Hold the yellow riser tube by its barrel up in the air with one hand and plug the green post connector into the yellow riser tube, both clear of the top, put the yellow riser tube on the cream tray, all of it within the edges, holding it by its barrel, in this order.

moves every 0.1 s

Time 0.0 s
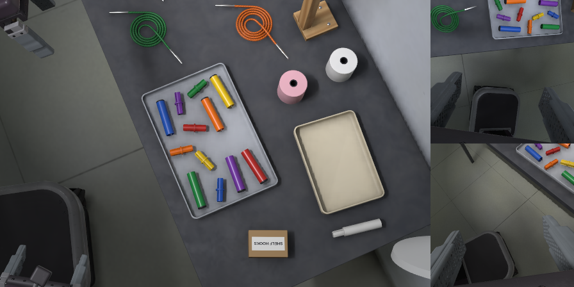C577 R430782263503573568599508486094e414672225 L424769360539590480510475404094e373660345

R499499500 L499499500
B504500500
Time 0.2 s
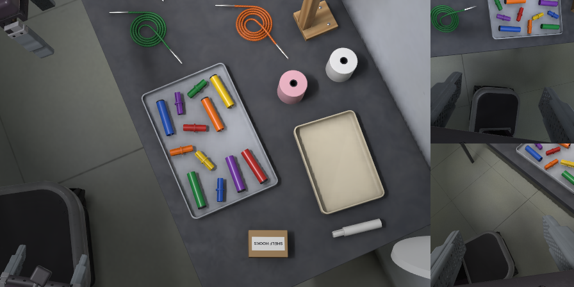C577 R430782263503573568599509486094e414672225 L424769360538590480510475404094e373660345

B514500500
B528500500
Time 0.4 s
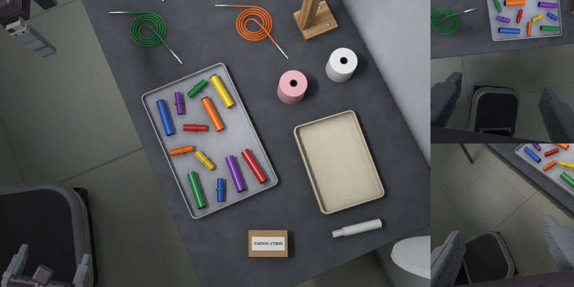C577 R432782264504573568599508486094e417672226 L427769360539590480510475404094e375660345

L504501500 B542500500
B552500499
